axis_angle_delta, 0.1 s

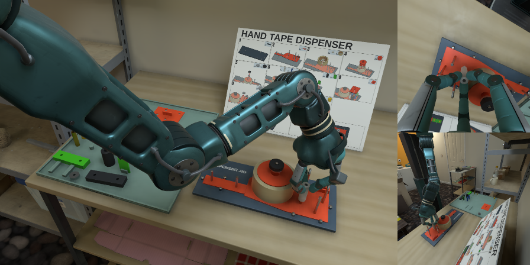R 415 -350 81, 0 0 -100, 10 99 0, 12, tips 0 -13 152, 13 7 152, -13 7 152. Base. Camera -103 -281 614, 73 27 -63, 33 -94 -1

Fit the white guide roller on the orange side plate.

position: 0.0 0.0 -1.5; rotation: -0.92 -0.38 0.03 0.7; gripper: 0.0; thumb: 0.0 0.7 -0.3; index: -0.7 -0.4 -0.4; middle: 0.8 -0.6 -0.5
base: 0.0 0.0 0.0
